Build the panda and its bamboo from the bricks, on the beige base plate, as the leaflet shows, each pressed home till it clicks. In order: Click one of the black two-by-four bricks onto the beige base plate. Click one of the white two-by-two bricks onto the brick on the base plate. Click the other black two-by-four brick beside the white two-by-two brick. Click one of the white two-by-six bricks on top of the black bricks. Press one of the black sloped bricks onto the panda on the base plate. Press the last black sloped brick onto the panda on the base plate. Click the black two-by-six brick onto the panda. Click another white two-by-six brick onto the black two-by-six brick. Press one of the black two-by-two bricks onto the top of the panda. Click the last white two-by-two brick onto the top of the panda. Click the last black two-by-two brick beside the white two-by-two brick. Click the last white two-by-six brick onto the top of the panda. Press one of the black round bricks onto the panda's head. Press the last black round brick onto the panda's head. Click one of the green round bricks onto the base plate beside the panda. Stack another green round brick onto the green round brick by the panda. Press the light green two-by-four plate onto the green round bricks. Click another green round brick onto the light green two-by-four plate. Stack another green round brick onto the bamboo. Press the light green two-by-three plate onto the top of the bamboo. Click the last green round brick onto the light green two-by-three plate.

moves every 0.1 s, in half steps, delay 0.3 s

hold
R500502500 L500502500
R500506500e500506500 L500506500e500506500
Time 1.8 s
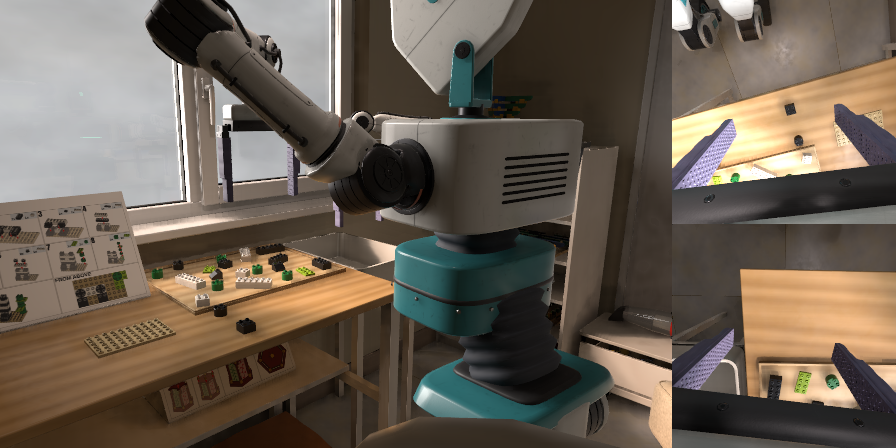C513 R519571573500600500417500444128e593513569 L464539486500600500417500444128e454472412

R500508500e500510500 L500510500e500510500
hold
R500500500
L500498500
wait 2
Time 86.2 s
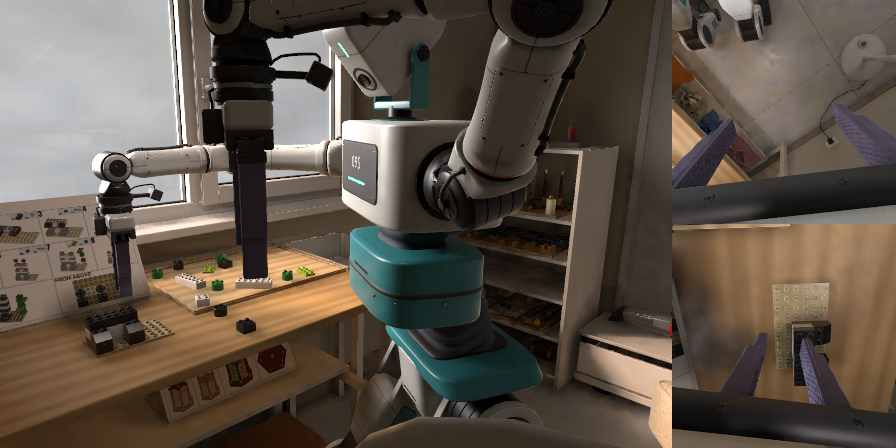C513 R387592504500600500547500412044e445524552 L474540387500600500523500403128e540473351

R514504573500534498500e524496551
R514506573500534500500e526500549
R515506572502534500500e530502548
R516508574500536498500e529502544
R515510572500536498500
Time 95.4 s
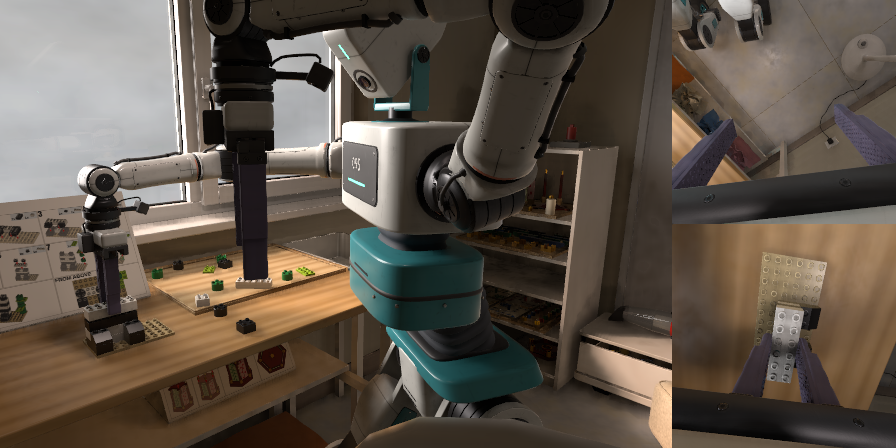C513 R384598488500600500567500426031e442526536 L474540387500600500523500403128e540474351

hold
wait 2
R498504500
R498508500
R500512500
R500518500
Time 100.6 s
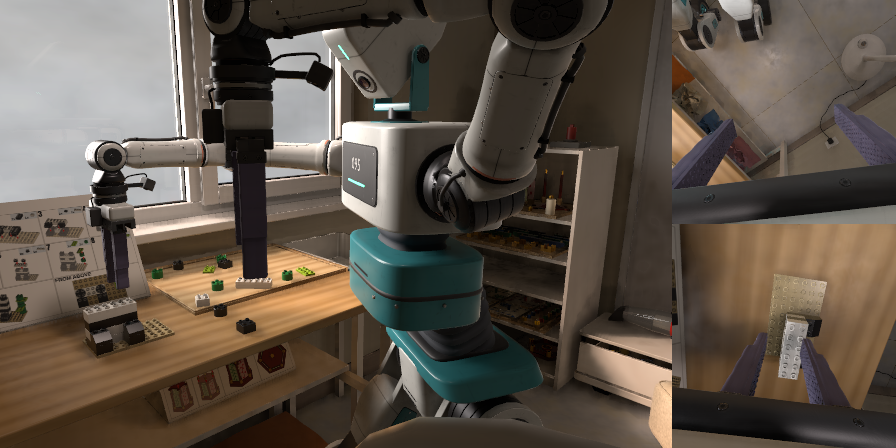C513 R387585500499600500567501426044e445520552 L474540387500600500523500403128e540473351

R526506603500498498500
R528508603500496500500
R528512603502496500500
R526512601502496498500
R526514601500496498500
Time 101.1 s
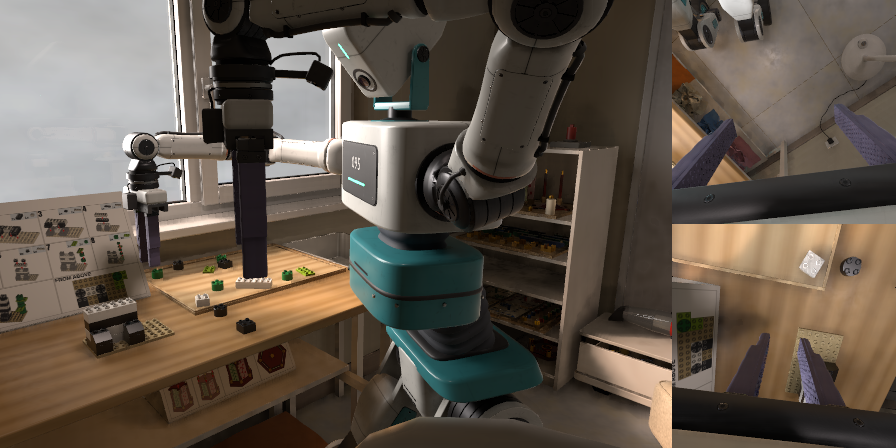C513 R395584528500600499570500428037e458521574 L474540387500600500523500403128e540473351

R526516603500496500500
R526518603500496500500
R526520599
R526520601502496500500
R526520601502496500500
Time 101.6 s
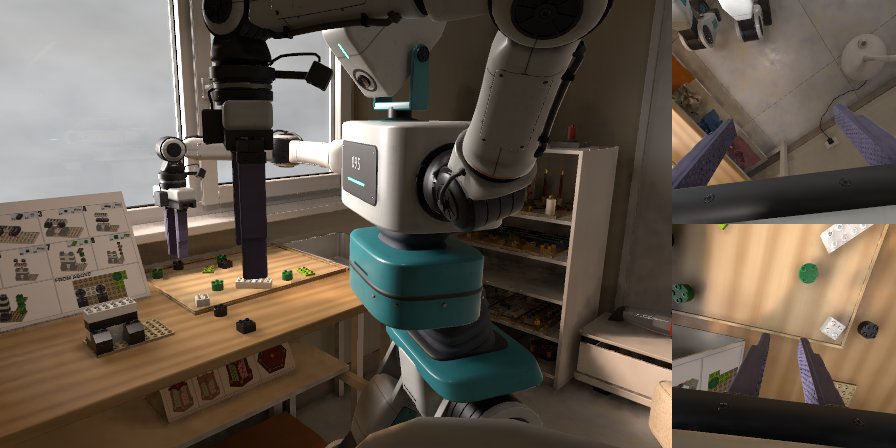C513 R402588557500600500573500431037e472523589 L474540387500600500523500403128e540473351

R526522601500496500500
R526524599
R526526599502498500500
R526528599502496500500
R525530595
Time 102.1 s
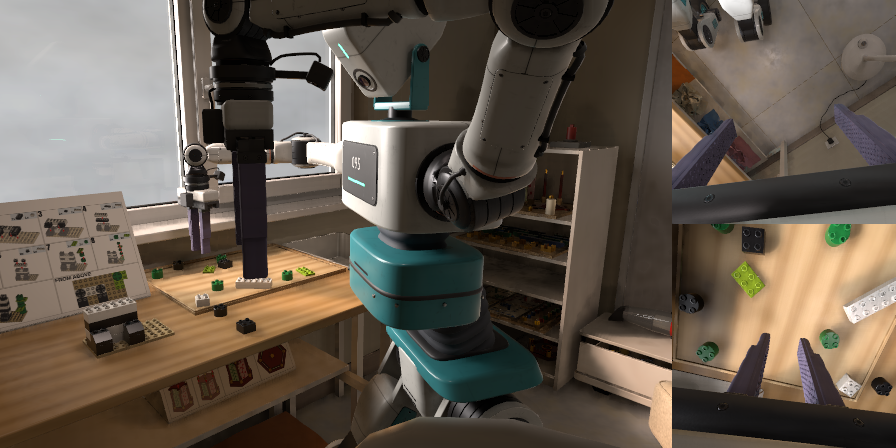C513 R409594584500600499575500434037e485524596 L474540387500600500523500403128e540473351

R521532582500496500500
R517532566
R510528539
R505524517502500502500
R501516506
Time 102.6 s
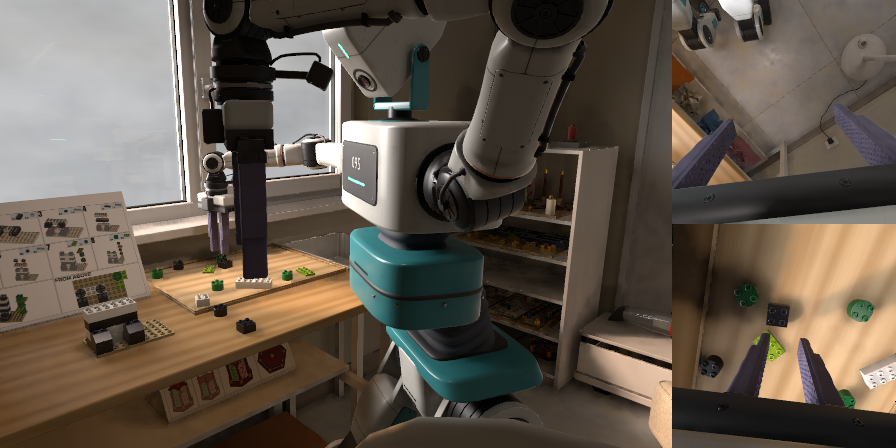C513 R416602609501600499577499436037e489525598 L474540387500600500523500403128e540473351

hold
hold
hold
hold
R500510498
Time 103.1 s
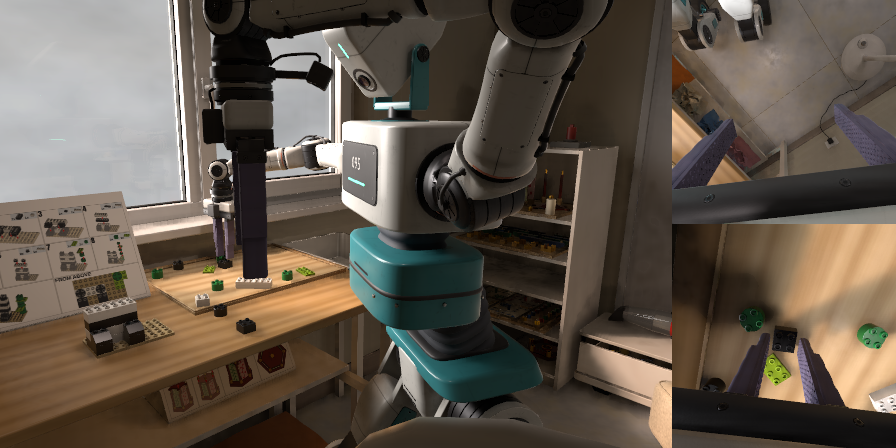C513 R417606613500600500577500437037e490526599 L474540387500600500523500403128e540473351

R500522498
R500530498
R500530500
R500518500
hold
R500500500
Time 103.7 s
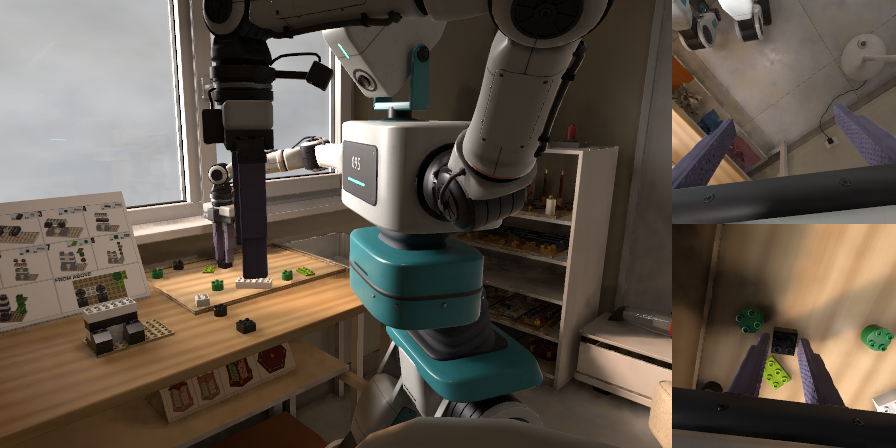C513 R417611612500600500577500437037e488527598 L474540387500600500523500403128e540473351

R500500500500500500463
hold
R500500500
hold
hold
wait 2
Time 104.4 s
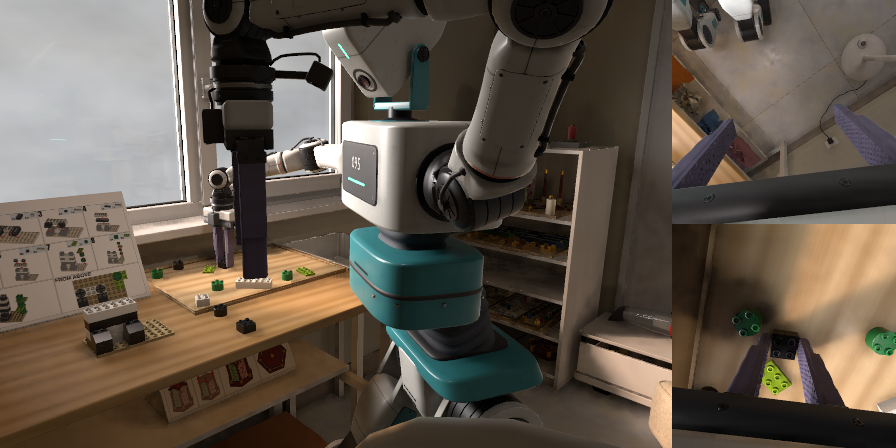C513 R417612612500600500577500437031e488527598 L474540387500600500523500403128e540473351

hold
R500484498
R496466490
R490458463
R481460434500502500500
R474464413
R470468399500504498500
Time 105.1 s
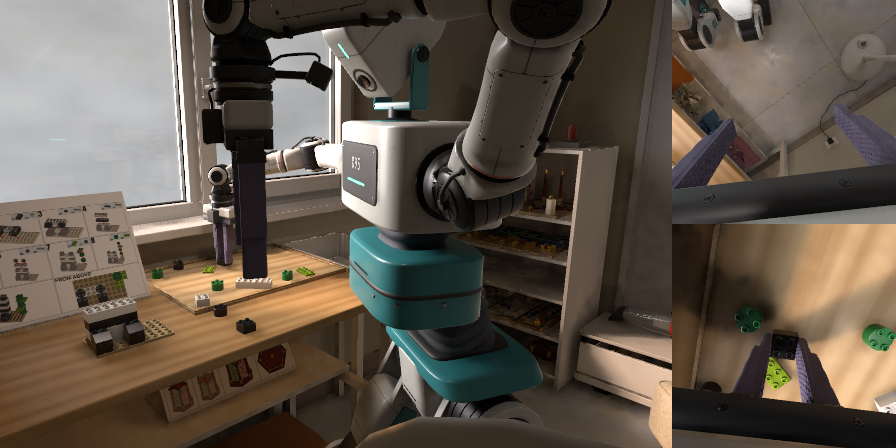C513 R416608611500600500577500436031e489526598 L474540387500600500523500403128e540473351

R469472396500504498500
R469474394498504500500
R469476396498504500500
R469478394e451498471
R469480394500502498500e446494464
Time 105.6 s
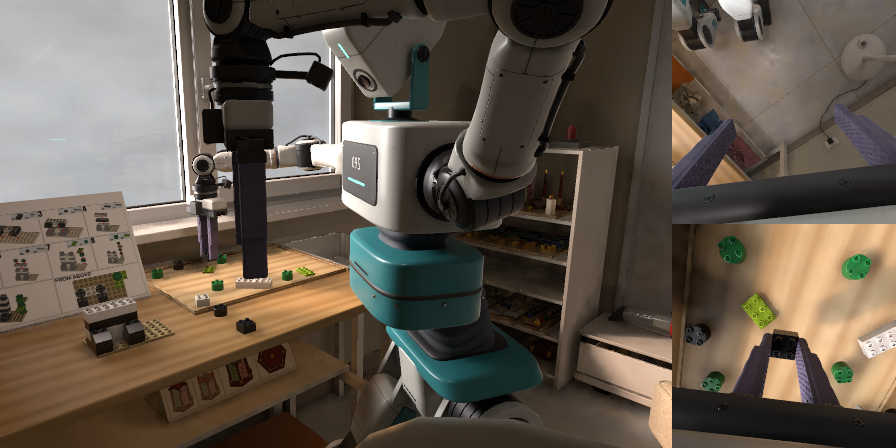C513 R409599585500600501575500434031e482526595 L474540387500600500523500403128e540473351

R467478394500504500500e443496458
R469480394498504500500e442496454
R469482394498504500500
R469482396
R467482396500504500500
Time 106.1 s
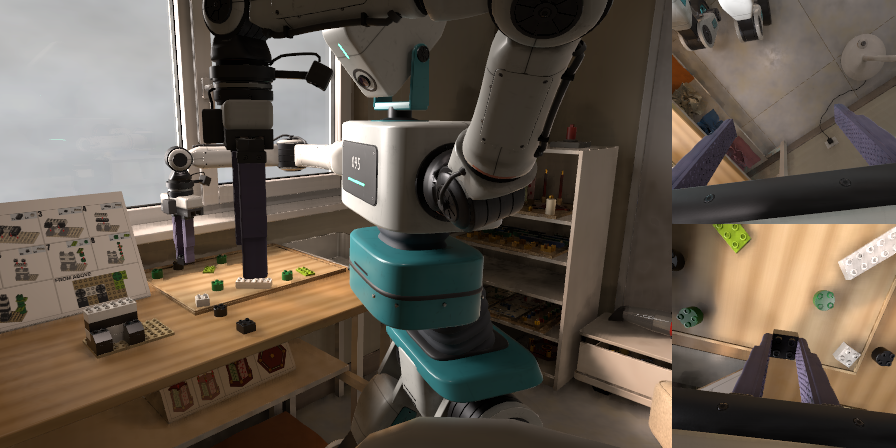C513 R400593556500600500573500432031e467525585 L474540387500600500523500403128e540473351

R467482394
R469484394500504502500
R469484394
R467486394498504502500e454488414
R467488392
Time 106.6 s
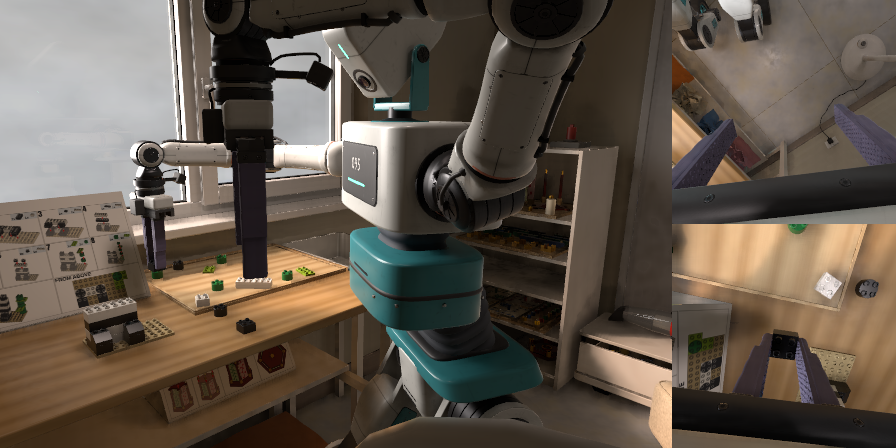C513 R391588527501600500571500429031e452525567 L474540387500600500523500403128e540473351

R469488392500504500500
R469494394
R470500401500504502500
R476510423
R483520446
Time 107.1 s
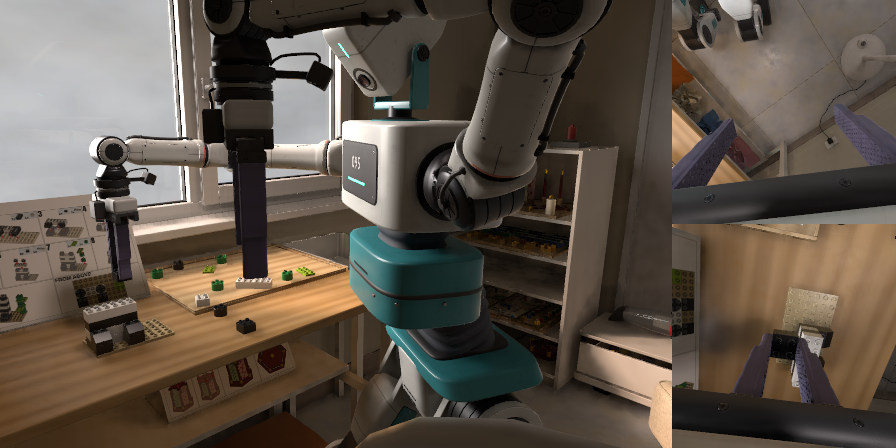C513 R383584498501600500568499427031e442522538 L474540387500600500523500403128e540473351

R490530473
R495530493
R498518500
R500506500
hold
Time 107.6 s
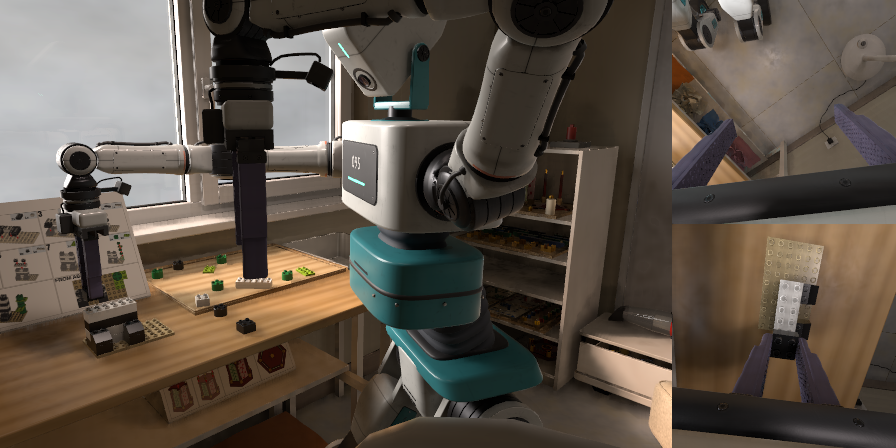C513 R378589482500600500567500426031e441525523 L474540387500600500523500403128e540473351

hold
R500504500
R500510500
R500512498
R500512498
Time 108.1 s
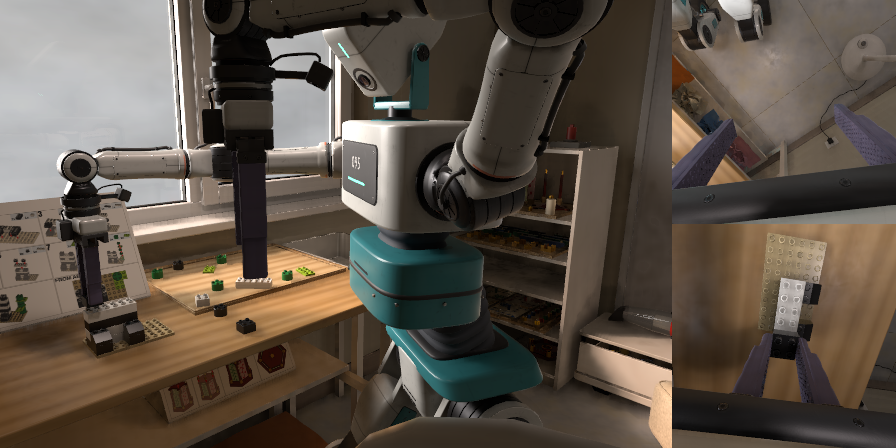C513 R378591482500600500567500426031e441525523 L474540387500600500523500403128e540473351

R500518500
R502524502
R502524502
hold
hold
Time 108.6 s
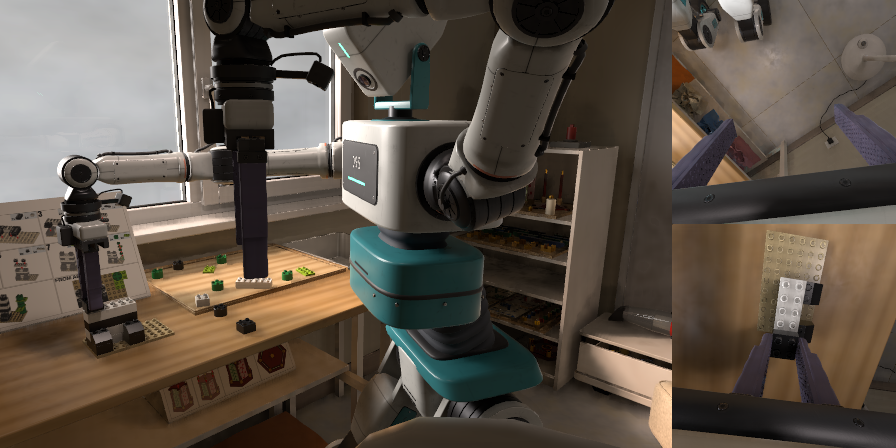C513 R378594482499600500567500426031e441527523 L474540387500600500523500403128e540473351

R500510502
R500502502500500498514
R502500502
hold
R500500500
hold
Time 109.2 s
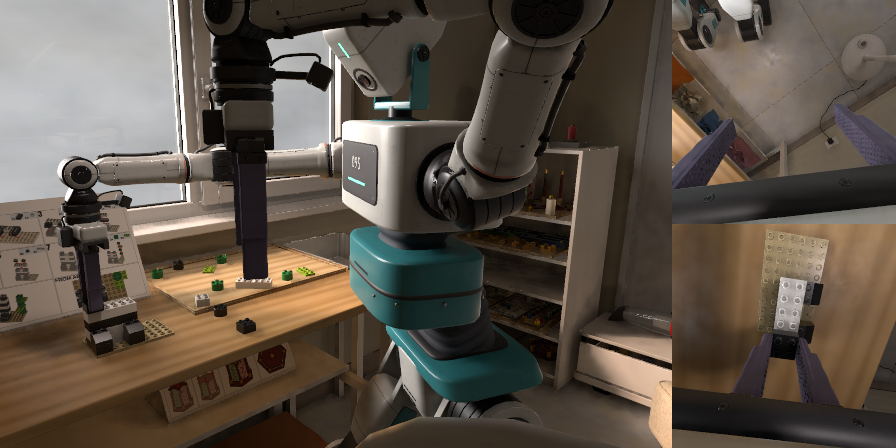C513 R378594482500600500567500426031e441527523 L474540387500600500523500403128e540473351

hold
hold
hold
R500480500
R503462504e497476509
R515454520500504500500e498472541
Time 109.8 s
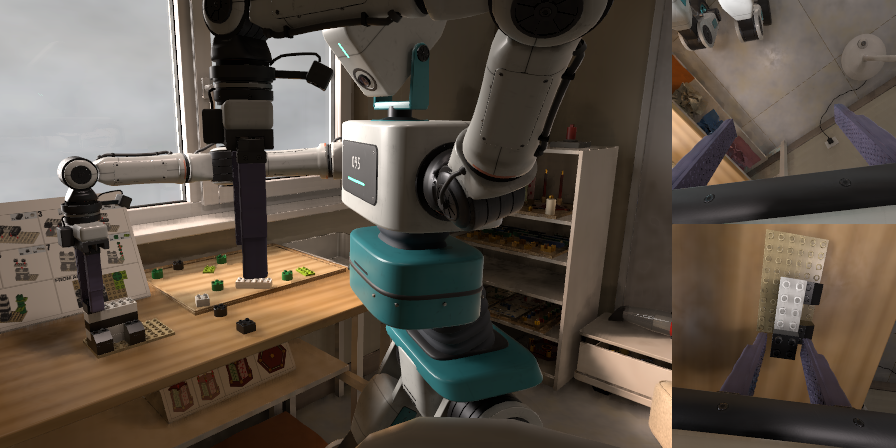C513 R378594482500600500567499426045e441527523 L474540387500600500523500403128e540473351

R529460540500506500500
R544478562500510500500
R557498576500514500500
R562512583500514498500
R564520583500514498500
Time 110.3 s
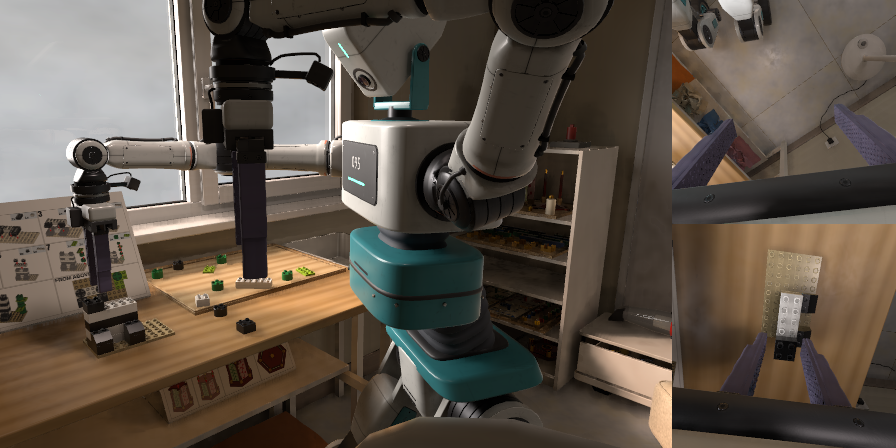C513 R384584490499600500564500423045e442522538 L474540387500600500523500403128e540473351

R564524583500516498500
R562528583499516496500e549508593
R559532582499514496500
R559534580502514498500
R559538578500516498500
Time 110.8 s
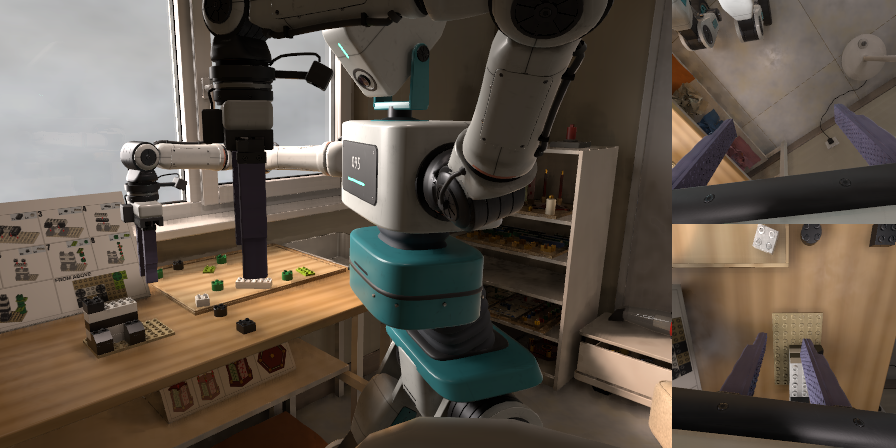C513 R401589512499600500552500415045e453526567 L474540387500600500523500403128e540473351

R556542574500516498500
R546544562500514498500
R536542547500512498500
R520536527
R508528511502502500500
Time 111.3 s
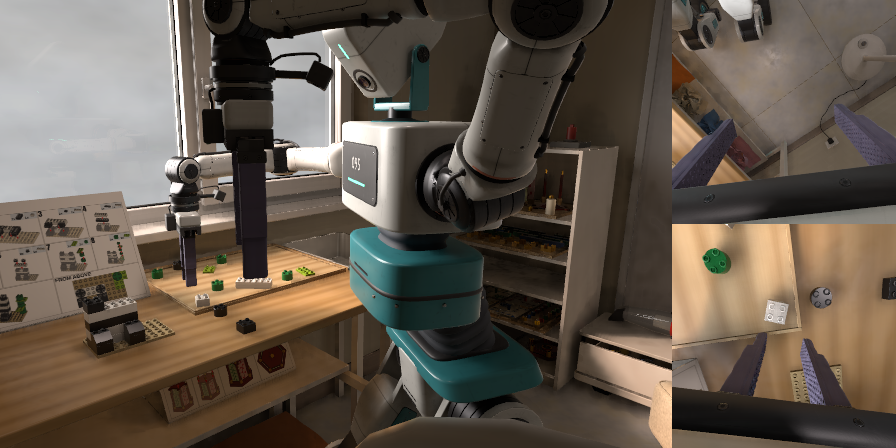C513 R416600532500600500540500408045e469528586 L474540387500600500523500403128e540473351

R503516504
hold
hold
hold
R498512500500502500500
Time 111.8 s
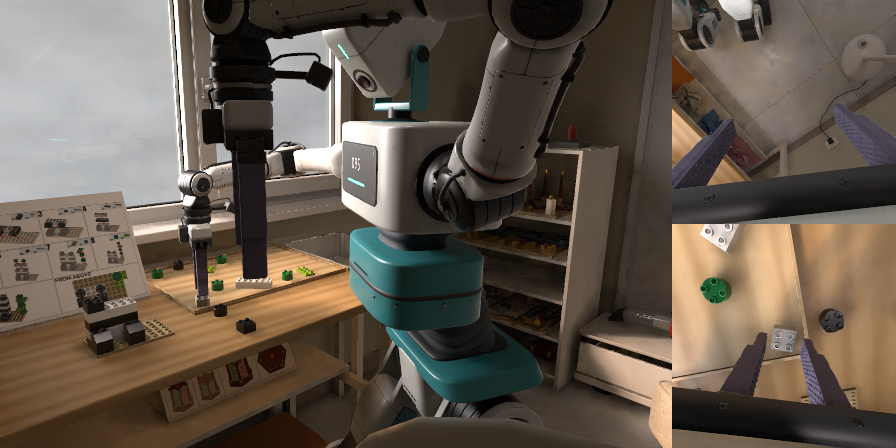C513 R419606536500600500537500407045e472530588 L474540387500600500523500403128e540473351

R498524500
R500530500
R500528500
R500518500
hold
hold
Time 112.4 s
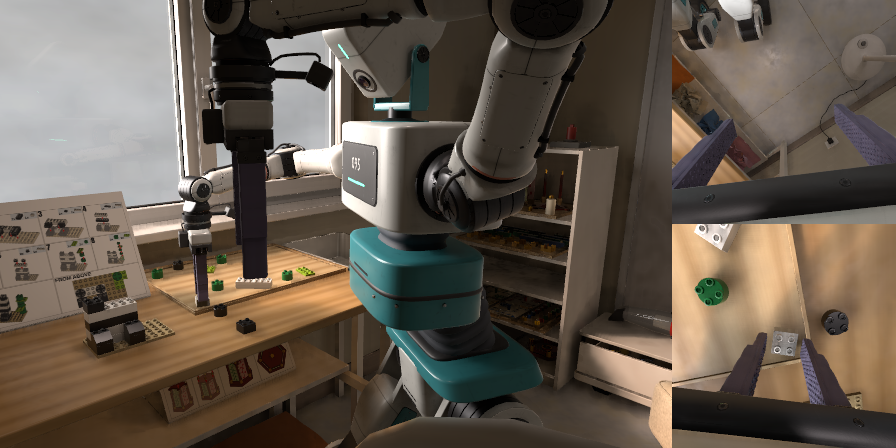C513 R418611536500600500536500407045e471531588 L474540387500600500523500403128e540473351

R500500500500500500460
R500500500500500500460
R500500500500500500460
hold
R500500500500500500463
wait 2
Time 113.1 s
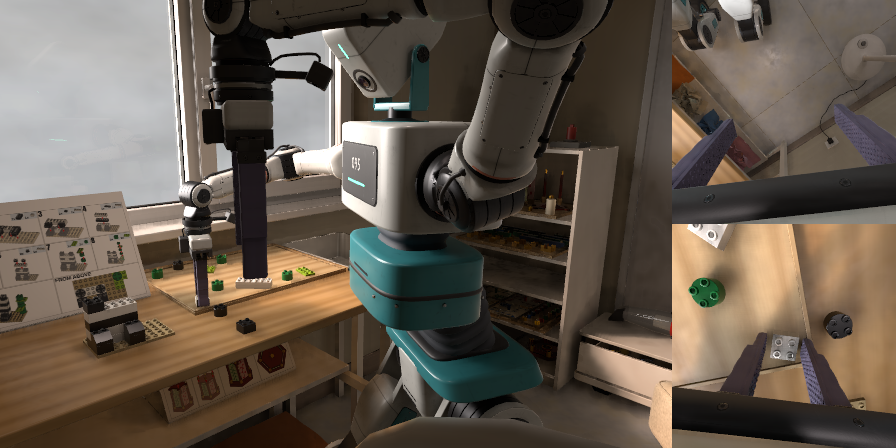C513 R418613536500600500536500407031e471532588 L474540387500600500523500403128e540473351

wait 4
R500480498
R494458491500498500500
R479444469500494500500e477482483
R463440447500488500500
R451444431500484500500
R445450422500482500500
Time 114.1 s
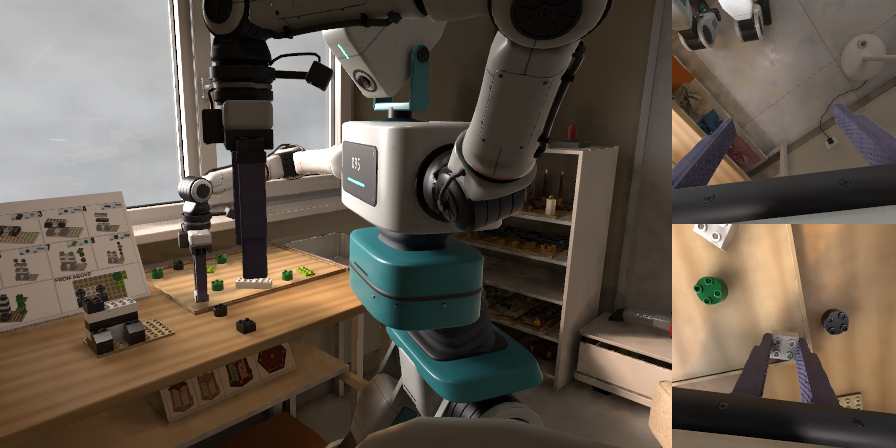C513 R417607535500600500537500407031e469530586 L474540387500600500523500403128e540473351

R442452416500482500500
R440456414500482500500
R440460414500482502500
R440464414500482502500e453476406
R440470414500482502500
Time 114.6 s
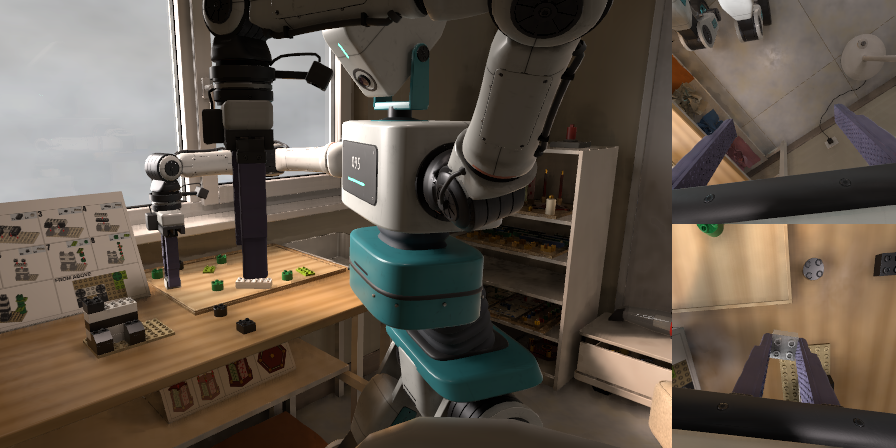C513 R403592514501600500551499414031e452527567 L474540387500600500523500403128e540473351

R443480418500484502500
R454500436500488502500
R469520460498490502500
R485532482
R493532495
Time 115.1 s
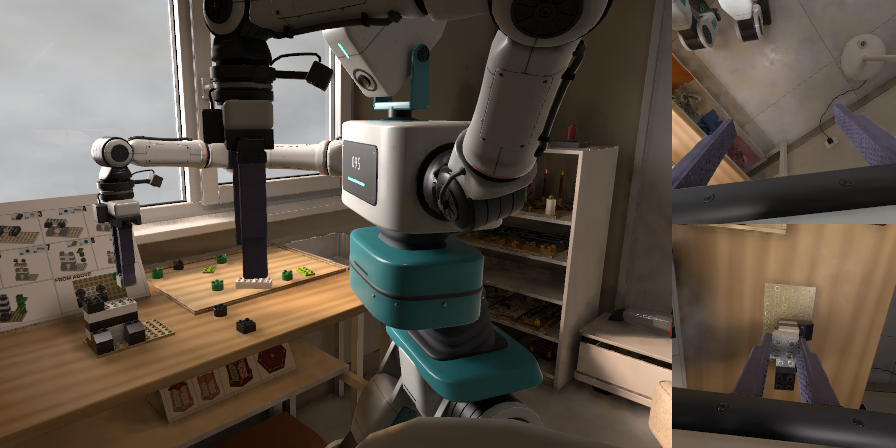C513 R388585492501600500564499423031e442523539 L474540387500600500523500403128e540473351

R498520500500500502500
hold
hold
hold
R498504500
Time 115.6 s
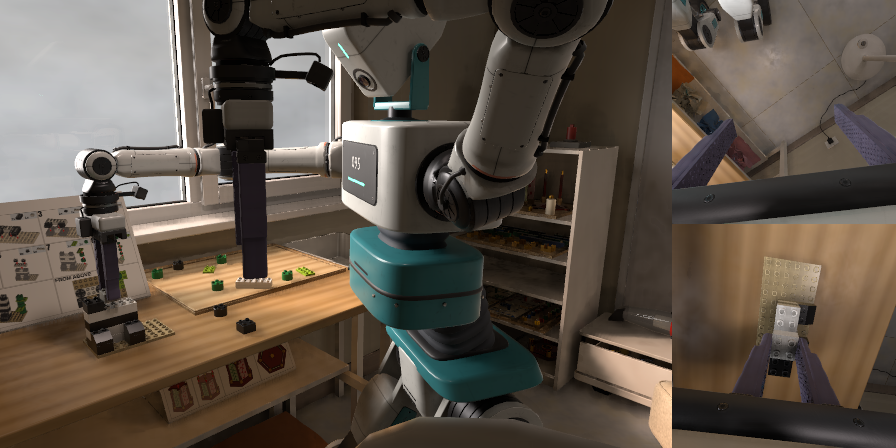C513 R385591488500600500567500426031e442525537 L474540387500600500523500403128e540473351

R498510498
R500514498
R500514500
R500518500
R500524500
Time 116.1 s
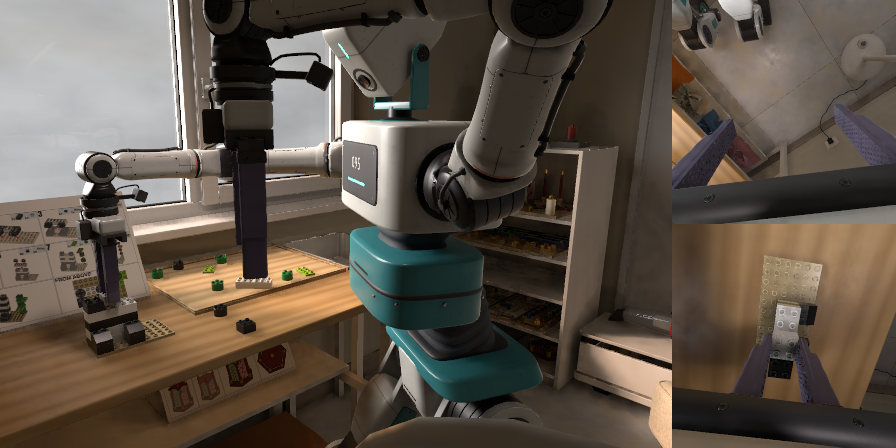C513 R384593488500600500567500426031e442526536 L474540387500600500523500403128e540473351

R500526502
hold
hold
R500510502
R500502502500500498513
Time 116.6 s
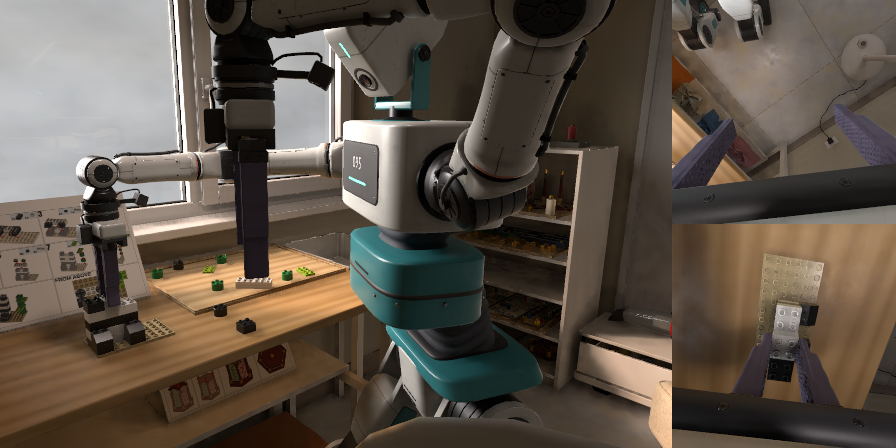C513 R384594488500600500567500425031e442527536 L474540387500600500523500403128e540473351

R500500502
hold
hold
hold
hold
R502480500
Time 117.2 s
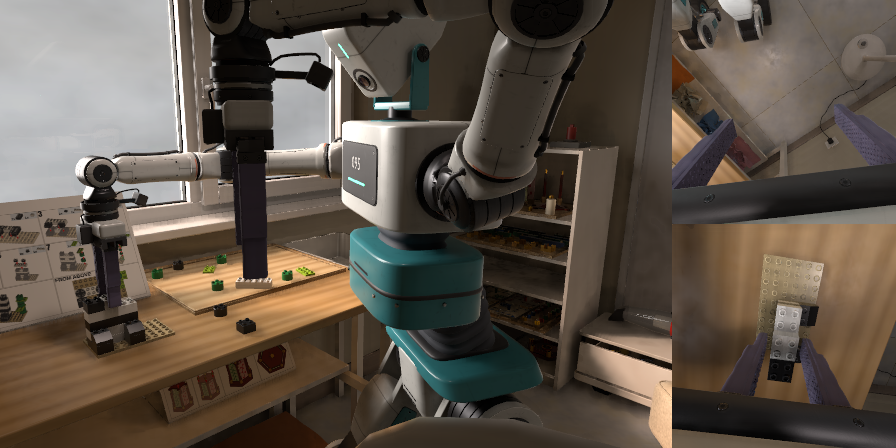C513 R384594488500600500567499425044e442527536 L474540387500600500523500403128e540473351

R506460499
R523454504
R548462511e508480551
R574480517e513490571
R593498522e521500580
R603512522
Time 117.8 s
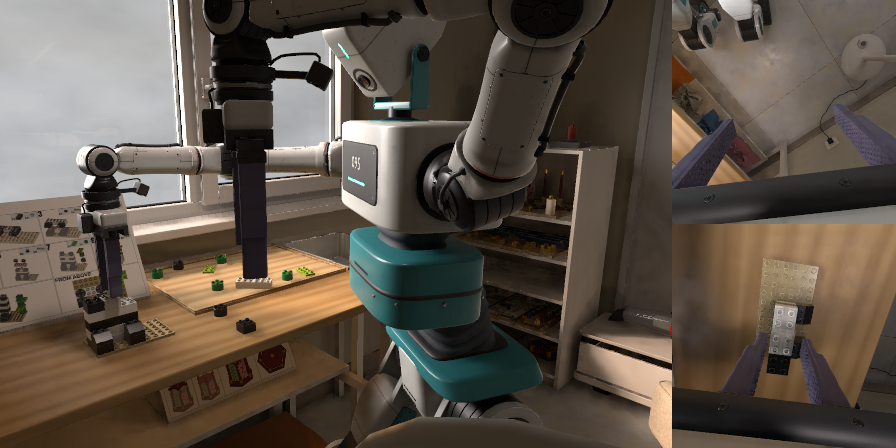C513 R388586489500600500567500425044e443523542 L474540387500600500523500403128e540473351

R605520522
R603528522502502498500
R601530523
R600532521
R600536521e530512548
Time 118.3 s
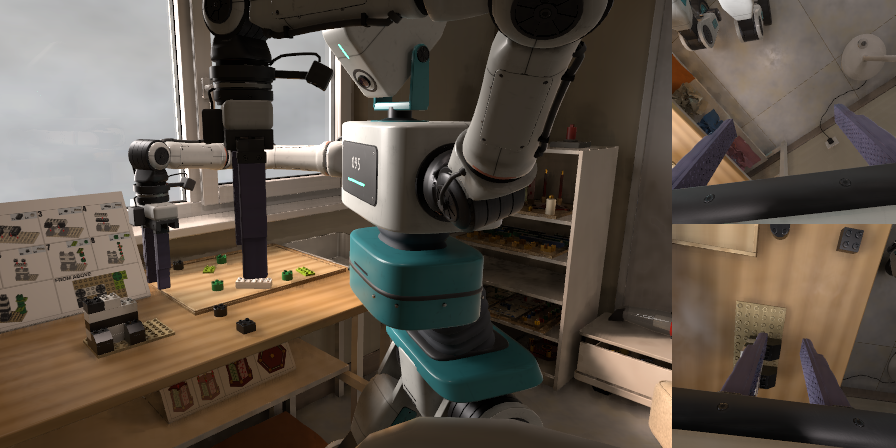C513 R413588494499600500567500425044e450526562 L474540387500600500523500403128e540473351

R596540521e529510544
R592544520e526514534
R577546516500502498500
R561544513
R535538507
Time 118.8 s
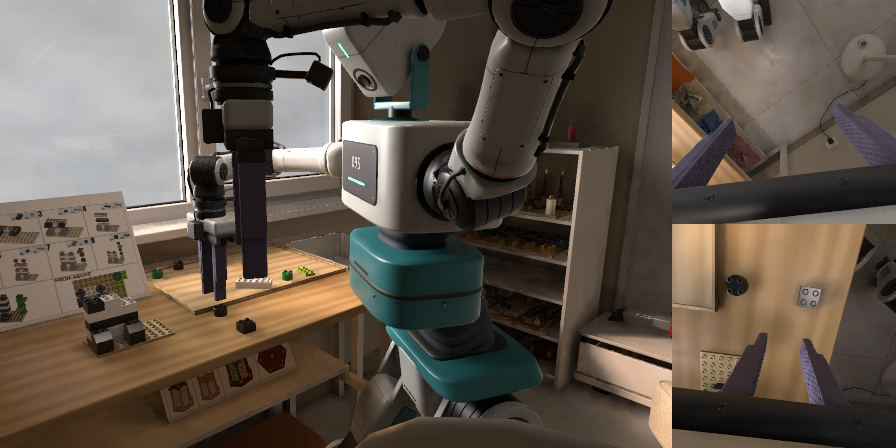C513 R440597500499600500566501425044e458529574 L474540387500600500523500403128e540473351

R515528504
R504516501
hold
hold
hold
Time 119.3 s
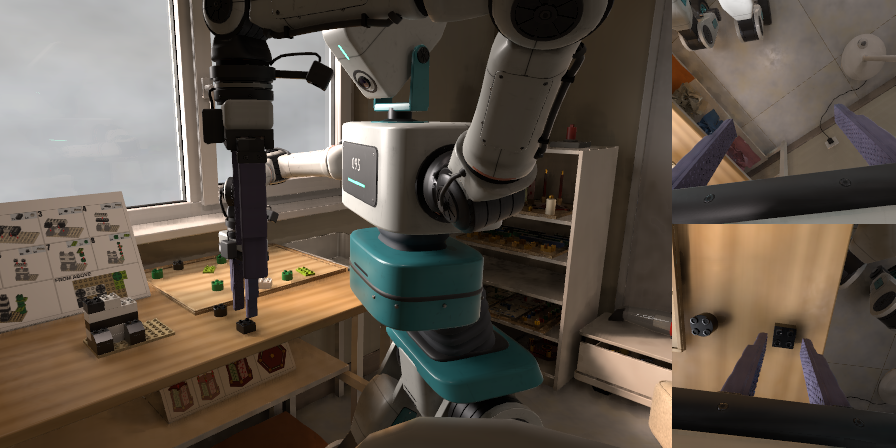C513 R451607502500600500565500424044e460533577 L474540387500600500523500403128e540473351

R498514500
R498530500
R500536500
R498532498
R500518500
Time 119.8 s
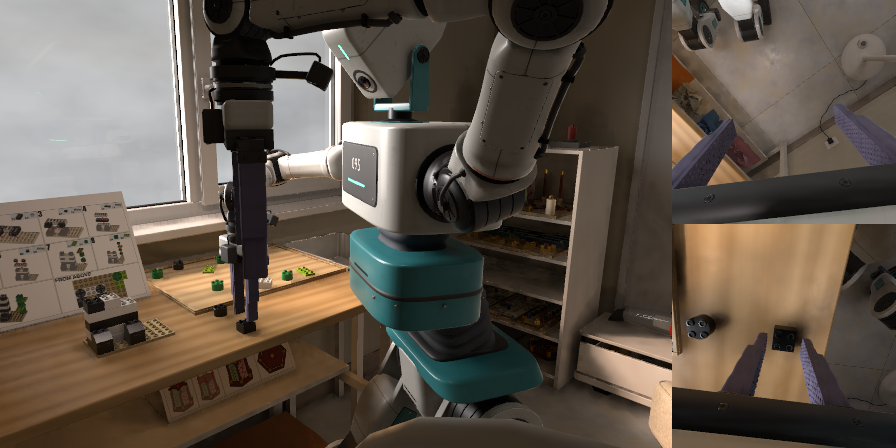C513 R451610503500600500565500424044e460535577 L474540387500600500523500403128e540473351

hold
R500500500
R500500500500500500460
R500500500500500500460
R500500500500500500460
hold
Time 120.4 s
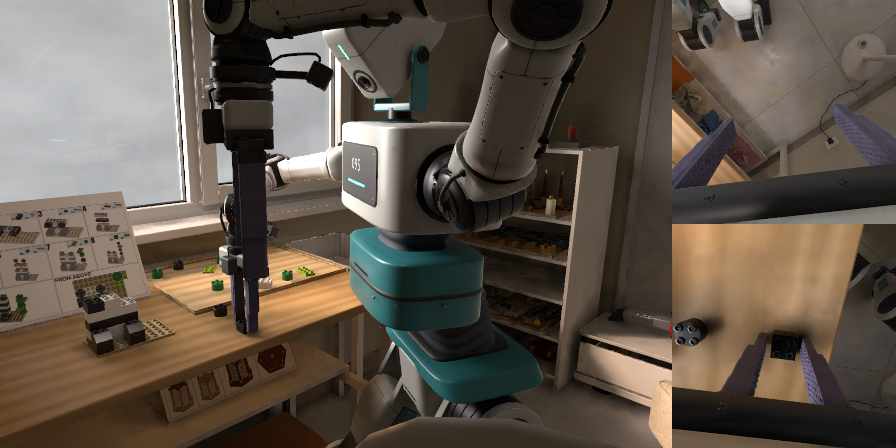C513 R451615502500600500565500424044e460537576 L474540387500600500523500403128e540473351

hold
hold
R500500500500500500462
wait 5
R500482500
R494464499
R471450496
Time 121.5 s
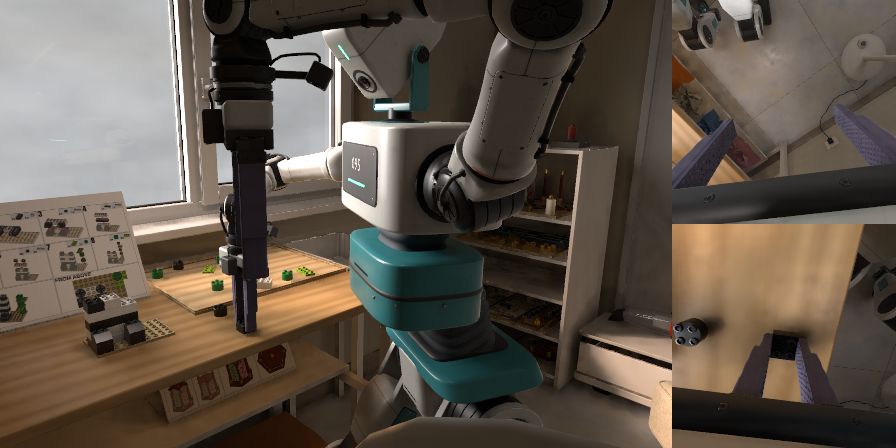C513 R451615502500600500565500424031e460537576 L474540387500600500523500403128e540473351

R446444492
R427446489500498498500e480474479
R417450487500498500500e478472475
R411454486
R409456486
